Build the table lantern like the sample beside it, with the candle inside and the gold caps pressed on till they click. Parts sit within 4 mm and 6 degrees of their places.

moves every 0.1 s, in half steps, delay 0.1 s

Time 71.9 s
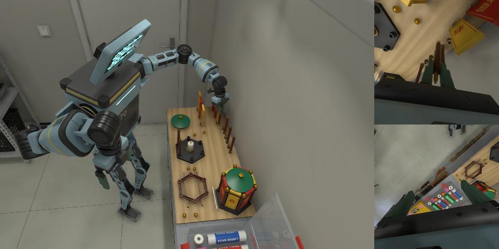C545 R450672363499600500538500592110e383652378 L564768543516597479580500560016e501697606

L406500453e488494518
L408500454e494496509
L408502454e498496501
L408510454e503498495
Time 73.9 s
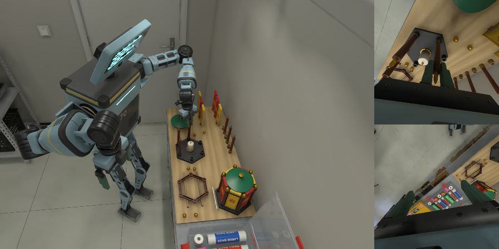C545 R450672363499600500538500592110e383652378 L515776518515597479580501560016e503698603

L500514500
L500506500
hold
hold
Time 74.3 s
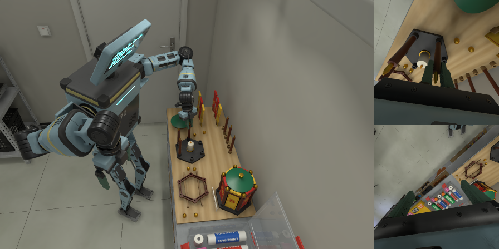C545 R449672363499600500538500592110e383652378 L515778518515597479580501560016e504699603

L500500500500500500518
hold
hold
hold
L500492500
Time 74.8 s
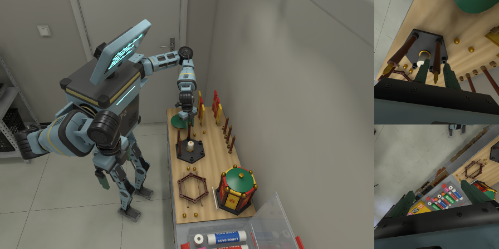C545 R450672363499600500538500592110e383652378 L515778518515597479580501560034e504699603

L500476500e498482501
L500456500
L500440500
L502434499500498500497
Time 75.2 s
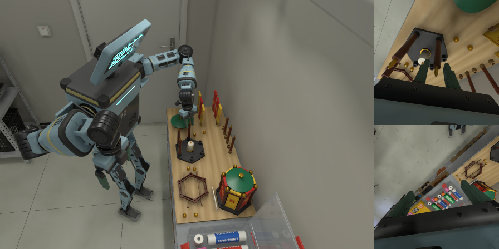C545 R449672363499600500538500592110e383652378 L515773518515597479580501560034e503696603

L507434497500498500497
L525444491502494500500
L553462484502488500500
L580480474500484500500e517484463
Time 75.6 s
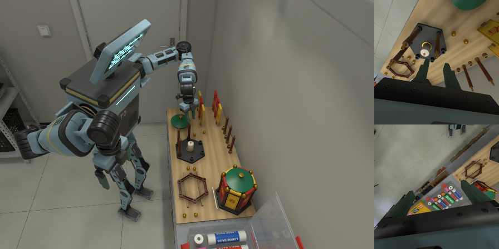C545 R449672363499600500538500592110e383652378 L517760518515597480579500562034e502691604

L598494470498480500500e521490454
L604502467498478500500e525496444
L606514467500476500500
L606516467500476498500
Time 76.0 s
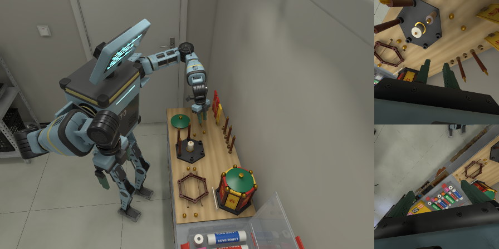C545 R450672363499600500538500592110e383652378 L537758511517597482569501572031e506689595

L606516467500478498500
L604520469500478498500e522516425
L604524469500478498500e519520418
L600524470499478498500e514526415
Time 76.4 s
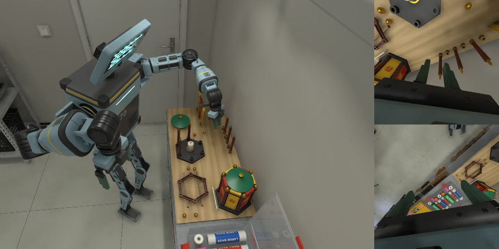C545 R449672363499600500538500592110e383652378 L559761504520597486556501583031e512692579

L591522472499480498500e510530414
L580518476500482498500
L560520481500486500500
L542510487500492498500
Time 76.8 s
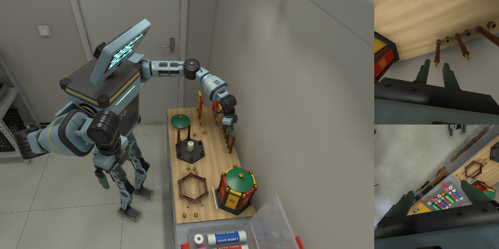C545 R450672363499600500538500592110e383652378 L580767498522597489542501591031e514700556

L522506495500496498500
hold
hold
hold
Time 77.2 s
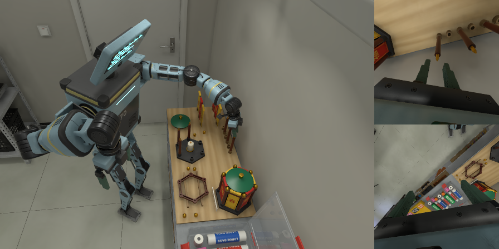C545 R449672363499600500538500592110e383652378 L584768496523597490539501592031e514701552

L500510500
L500522500
L498538501
L500548500
